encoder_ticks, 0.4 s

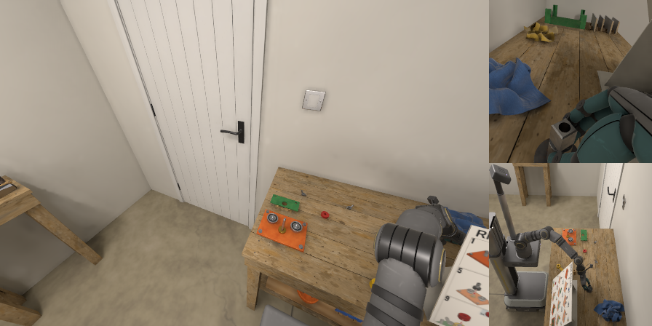R joints 5 51 -34 71 -22 31 116, 598 -350 76, 55 -18 -82, -31 -95 0, 17, tips 12 23 104, 20 53 105, 5 53 105. Torso joints 477. Base. Camera 21 192 644, 74 31 -60, 39 -92 0
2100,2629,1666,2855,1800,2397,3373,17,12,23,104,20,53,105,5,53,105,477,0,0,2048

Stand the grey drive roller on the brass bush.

2031,2375,1698,3211,1700,2131,3208,2,15,42,98,18,44,102,5,44,101,477,0,0,2048
